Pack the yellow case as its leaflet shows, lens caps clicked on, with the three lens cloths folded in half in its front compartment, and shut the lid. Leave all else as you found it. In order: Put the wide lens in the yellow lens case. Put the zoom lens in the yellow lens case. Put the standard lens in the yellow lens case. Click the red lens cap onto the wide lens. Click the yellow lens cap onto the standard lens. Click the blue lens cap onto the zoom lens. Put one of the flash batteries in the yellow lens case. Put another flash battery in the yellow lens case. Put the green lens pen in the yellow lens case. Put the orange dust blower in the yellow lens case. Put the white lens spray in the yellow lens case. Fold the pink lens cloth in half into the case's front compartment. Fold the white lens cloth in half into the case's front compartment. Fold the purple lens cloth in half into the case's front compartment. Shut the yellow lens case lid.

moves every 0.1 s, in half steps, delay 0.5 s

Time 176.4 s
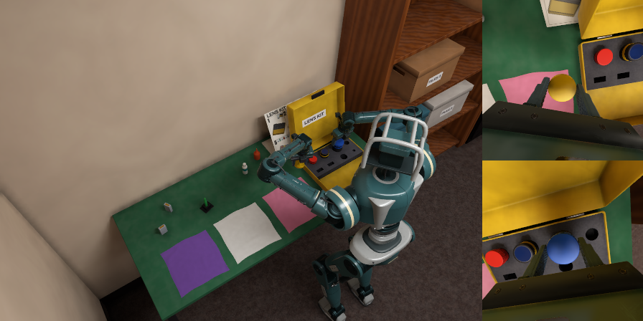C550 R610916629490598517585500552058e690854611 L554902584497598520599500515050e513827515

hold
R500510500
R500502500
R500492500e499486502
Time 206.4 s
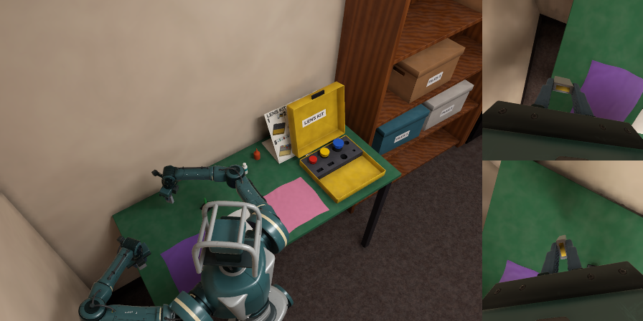C550 R389903537476597508531500595015e477850527 L369900451488598516581500559035e360827371

R546502469498464499500 L507502504500494500500
R546504469500464500500 L507502504500494500500
R547504467501464498500e540500507 L508502503500492500500
R545504466501466498500e536496506 L508500503499492502500
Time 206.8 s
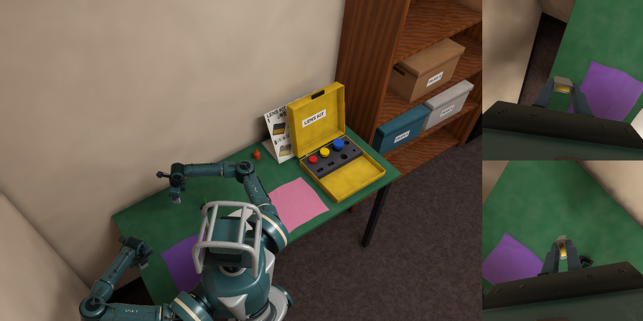C550 R398898533475597502507500600015e488848531 L371901452488598516578500563035e360827372

R544504468500466500500 L508502503499494502500
R546502469498464499500 L508502503500494500500
R546502469498464499500 L508500503500494500500
R546504469500466500500 L508502503500494500500
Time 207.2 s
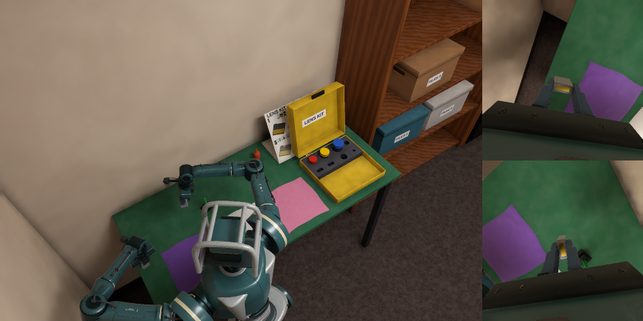C550 R409898525475597495477500597015e498850533 L372901453487598515574500567035e361827374

R546504469501466498500 L508502503500494500500
R544504470501468498500 L508502503500494500500
R538502475498472499500 L505500504500494500500
R525502483498480499500 L503500503
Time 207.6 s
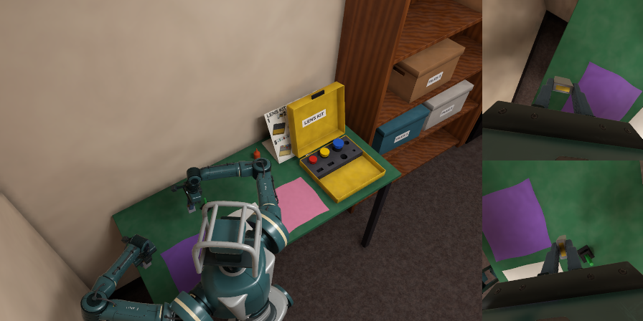C550 R419898518478597488452500588015e506849534 L374902453486598514571500571035e361827376

R514500490500490500500 L502500501500498500500
R506500496500496500500
hold
hold
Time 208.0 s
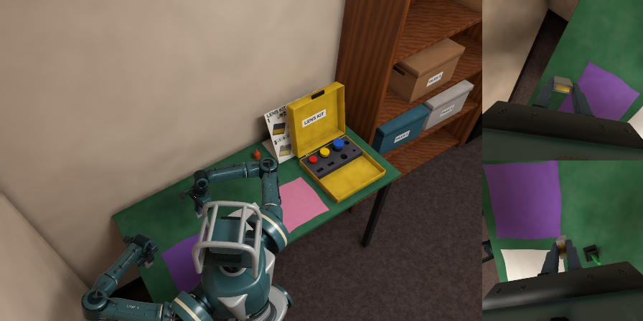C550 R429899511482597484432500573015e513850534 L376902454485598513567500574035e361827378

hold
B500498498
B499494492
B497487484
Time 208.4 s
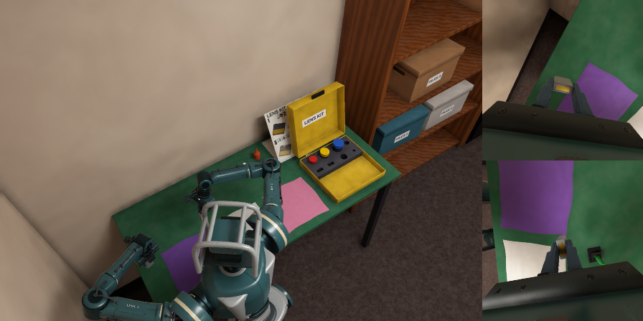C550 R433899509484597481425500566015e515851534 L376902454485598513566500575035e361827379

B495480476
B494475469
B493471464
B492468460
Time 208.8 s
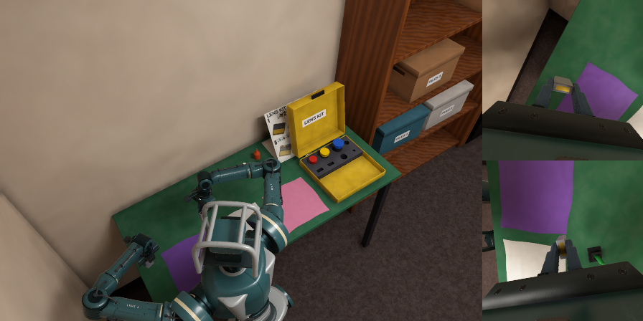C550 R433899509484597481425500566015e516851534 L377902455485598513566500575035e361827379

B492466459
B492466459
B492468460
B493471463
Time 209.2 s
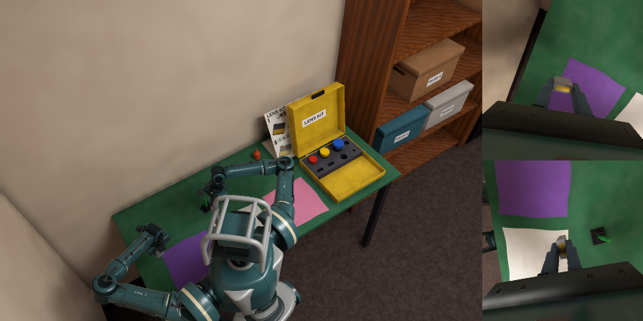C550 R450899518482597483430500572015e531851536 L389902469486598514572500570035e366827392

B494475468
B495480475
B497486483
B499494491
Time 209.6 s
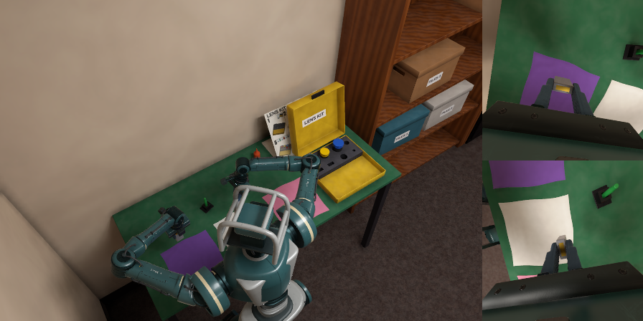C550 R476900530480597485440500580015e559851538 L410902488488598516580500560035e378827415

B500498498
B500498500
B500495500
B500492500
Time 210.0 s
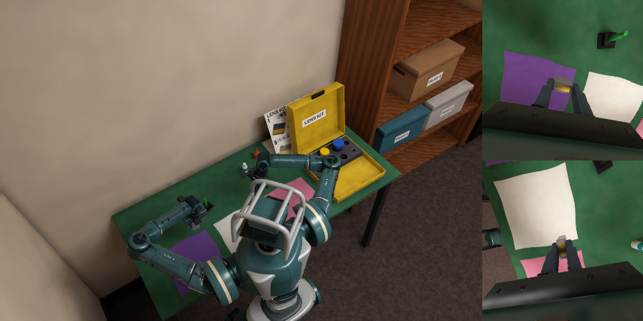C550 R497900536479597487447500585015e581851536 L427902500489598517585501553035e389827431

B500489500
B499487500
B499485500
B500483500
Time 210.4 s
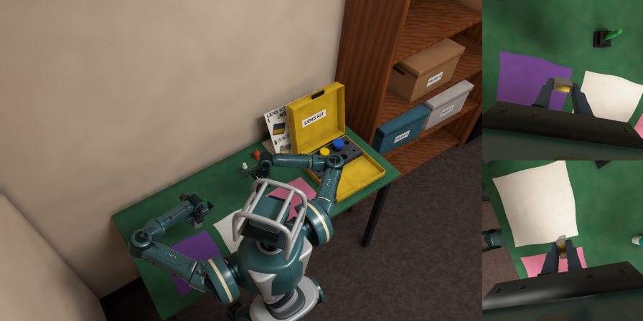C550 R498899537479597487448500585015e585851536 L428902502490598517585500552035e391827434

B500480500
B500478500
B499476500
B499475500
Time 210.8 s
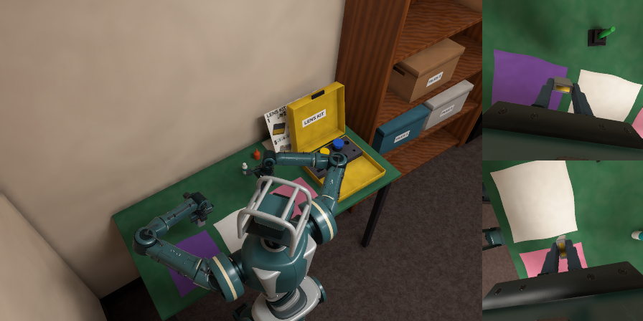C550 R503900539479597487448500585015e588851538 L432902504490598517585500552035e394827436

B499472500
B500470500
B500469500
B499468500
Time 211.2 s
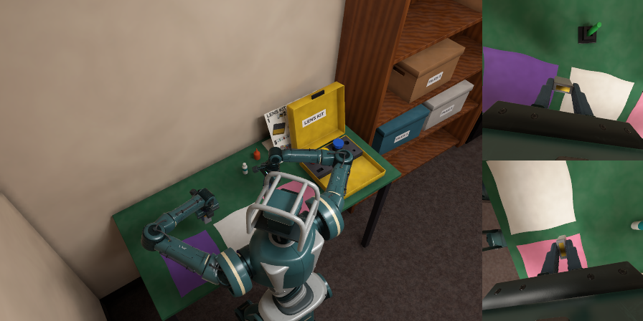C550 R510900544479597487448500585015e596851542 L440902509489598517585500552035e402827441

B499466500
B499464500
B500464500
B500463501
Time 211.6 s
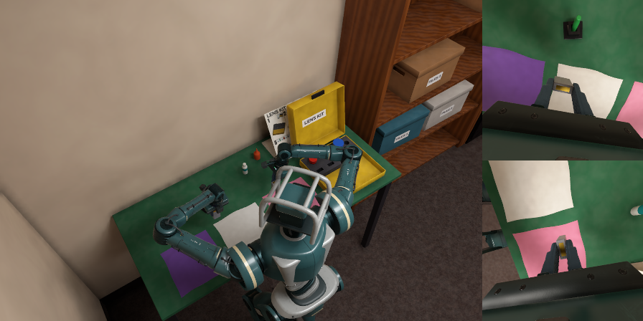C550 R521899550479597487448500585015e606851548 L451902515489598517585500552035e412827447

B499462501
B499461500
B499460500
B499460500
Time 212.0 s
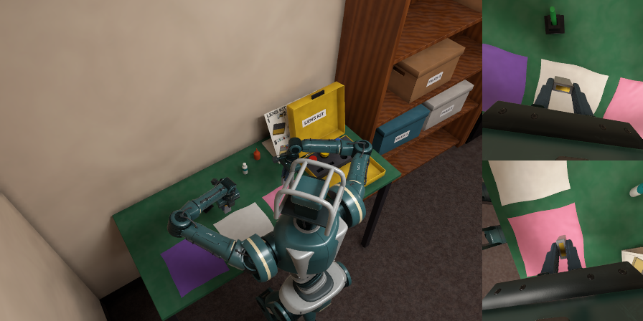C550 R534900558479597487448500585015e619851556 L464902523489598517585500552035e425827454

B499461500
B499461500
B500460500
B500460500
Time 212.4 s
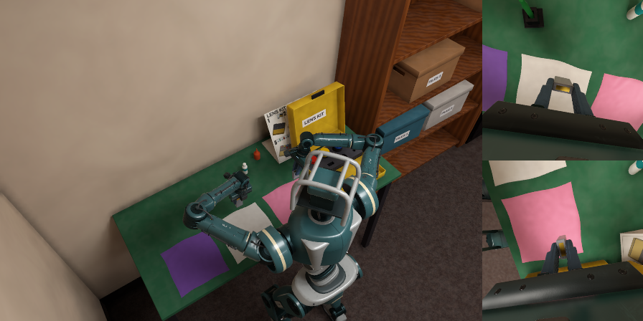C550 R549899566479597487448500585015e633851564 L478902531489598517585500552035e439827462

B499461500
B499462500
B499462500
B499463500
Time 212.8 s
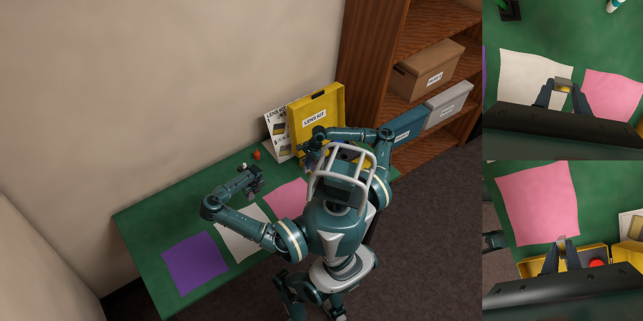C550 R564899575479597487448500585015e648851573 L493902540489598517585500552035e454827471

B499464500
B500466500
B500467500
B499468500
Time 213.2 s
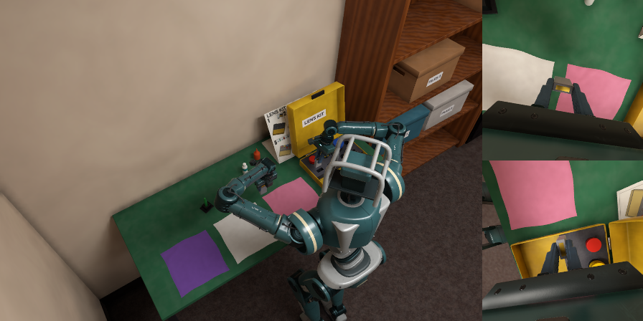C550 R578899584479597487448500585015e663851582 L508902548489598517585500552035e469827480

B499470500
B500472500
B500473501
B499475501
